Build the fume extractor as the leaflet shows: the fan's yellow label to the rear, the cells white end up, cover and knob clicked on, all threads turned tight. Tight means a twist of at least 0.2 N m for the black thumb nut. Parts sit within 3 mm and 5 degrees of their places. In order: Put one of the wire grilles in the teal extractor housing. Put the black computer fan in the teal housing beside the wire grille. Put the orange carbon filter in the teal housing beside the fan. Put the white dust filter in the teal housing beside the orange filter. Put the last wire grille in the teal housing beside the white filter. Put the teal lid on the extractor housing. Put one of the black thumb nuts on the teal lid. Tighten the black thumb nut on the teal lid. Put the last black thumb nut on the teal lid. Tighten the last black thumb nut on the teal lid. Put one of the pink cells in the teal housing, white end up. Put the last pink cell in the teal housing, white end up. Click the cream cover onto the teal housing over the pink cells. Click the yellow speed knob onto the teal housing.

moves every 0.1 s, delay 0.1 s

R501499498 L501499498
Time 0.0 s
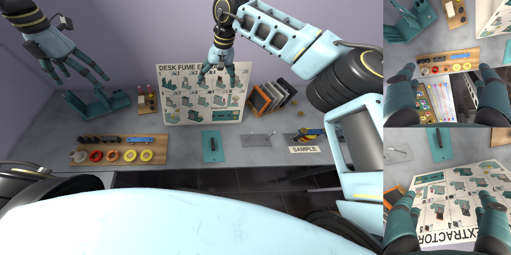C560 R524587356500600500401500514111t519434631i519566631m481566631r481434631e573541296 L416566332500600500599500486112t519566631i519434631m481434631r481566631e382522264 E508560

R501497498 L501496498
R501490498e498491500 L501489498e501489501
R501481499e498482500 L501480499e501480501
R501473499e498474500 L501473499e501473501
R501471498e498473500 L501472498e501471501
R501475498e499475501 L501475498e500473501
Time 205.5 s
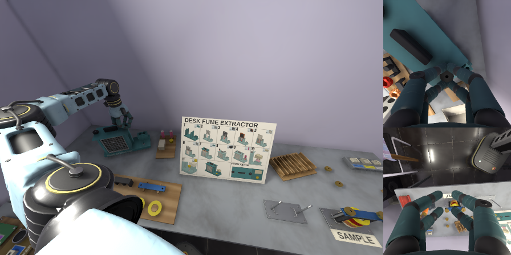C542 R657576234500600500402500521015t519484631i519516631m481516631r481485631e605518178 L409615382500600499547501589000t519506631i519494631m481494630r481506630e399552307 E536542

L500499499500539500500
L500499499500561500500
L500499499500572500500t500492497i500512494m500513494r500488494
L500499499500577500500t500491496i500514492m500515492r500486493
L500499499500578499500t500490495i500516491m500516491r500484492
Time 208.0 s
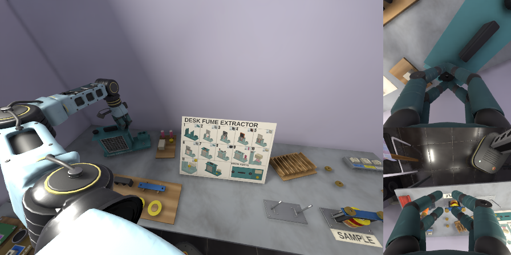C542 R657576234500600500402500521015t519484631i519516631m481516631r481485631e605518178 L409615382500600500427501568000t519501629i519495630m481498629r481505630e399552306 E536542

L500499499501563500500t499510502i500494500m500491502r500506501
L500498499501540500500t499513502i500491501m500488503r500509502
Lt499514502i500489502m500487503r500511502
Lt500510501i500491501m500488502
Lt500503500i500495500m500493501r500503500
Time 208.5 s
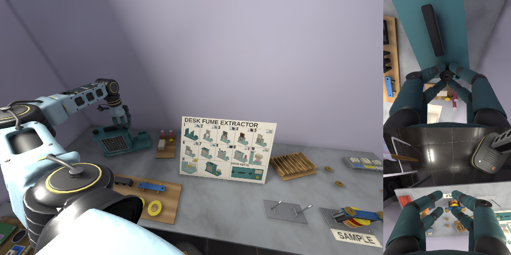C542 R657576234500600500402500521015t519484631i519516631m481516631r481485631e605518178 L409615382500600500495500600008t518513631i519488631m481489631r481511631e398551306 E536542

Lt500499500i500499500m500499500
Lt500497500i500502500m500502500
L500500499500494500500
L500499499500473500500m500502500
L500498499500450500500
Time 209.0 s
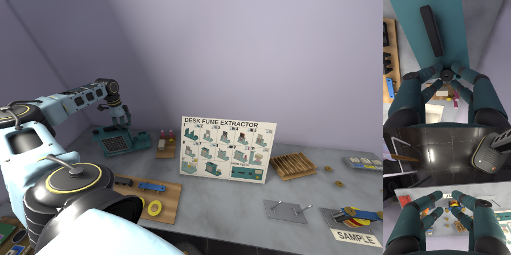C542 R657576234500600500402500521015t519484631i519516631m481516631r481485631e605518178 L409615382500600500495500600013t518514631i519485631m481485631r481515631e398551306 E536542

L499498499500432500500
L499499499500425500500
L500499499500422500500
L500499499500422500500
L500499499500422500500
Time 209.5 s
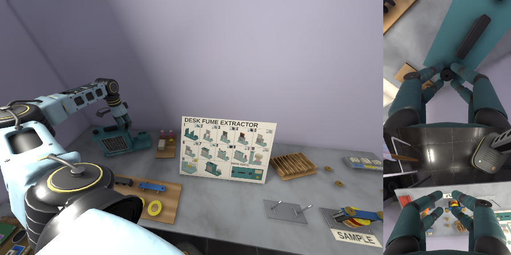C542 R657576234500600500402500521015t519484631i519516631m481516631r481485631e605518178 L409615382500600500421500561012t518514631i519486631m481486631r481515631e399551306 E536542

L500499499500422500500
L500499499500422500500
L499500498500421500500
L499500498500421500500
L500499499500421500500
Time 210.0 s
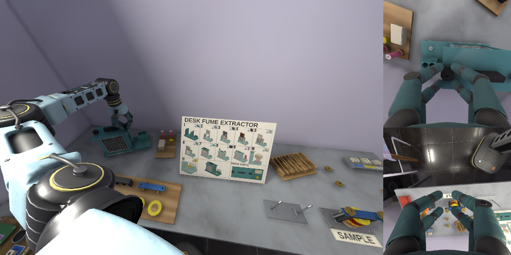C542 R657576234500600500402500521015t519484631i519516631m481516631r481485631e605518178 L409615382500600500410500457012t518514631i519486631m481486631r481515631e399551307 E536542

L500499499501422500500
L500499499501422500500
L500499499500422500500
L500499499500422500500e499504499
L500500499500422500500
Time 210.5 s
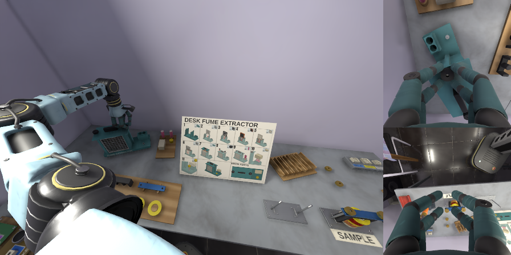C542 R657576234500600500402500521015t519484631i519516631m481516631r481485631e605518178 L409615382500600500498500400012t518514631i519486631m481486631r481515631e399550306 E536542

L500500499501421500500
L500499499500421500500
L500499498500421500500
L500499498500422500500
L500499499500422500500
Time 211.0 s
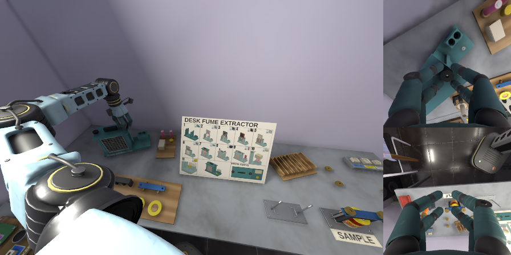C542 R657576234500600500402500521015t519484631i519516631m481516631r481485631e605518178 L409615382500600500589500454012t518514631i519486631m481486631r481515631e399551307 E536542

L499499499500422500500
L499500499500422500500t500495500i500505500m500505500r500495500
L500500499500422501500
L500500499500427501500t500495500i500505500m500505500
L500500499500448501500t500495500i500505500m500506500r500495500
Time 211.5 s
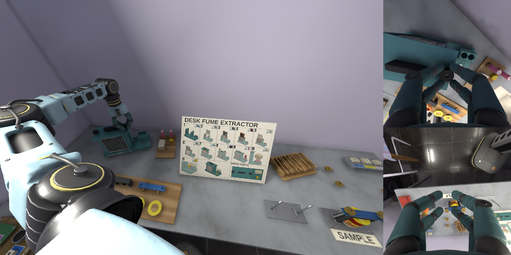C542 R657576234500600500402500521015t519484631i519516631m481516631r481485631e605518178 L409615382500600499581500559006t518511631i519489631m481489631r481512631e399551307 E536542

Lt500495500i500505500m500506500r500495500
Lt500498500i500505500m500503500r500495500
L500500499t500497498i500504498m500505497r500497498
Lt500492496i500510495m500512494r500490495
Lt500488494i500517491m500519490r500484491
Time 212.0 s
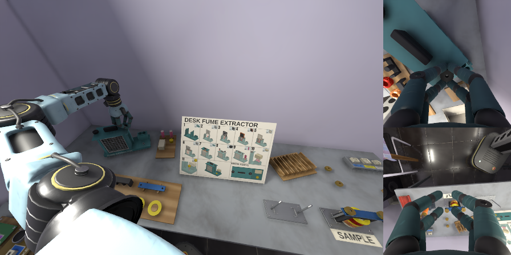C542 R657576234500600500402500521015t519484631i519516631m481516631r481485631e605518178 L409615382500600499547501588000t518508632i519493632m481492632r481507631e399551307 E536542

Lt500486493i500519489m500521489r500481490
L500499499501511500500
L500499499501534499500
L500499499500556499500r500483491
L500499499500570500500
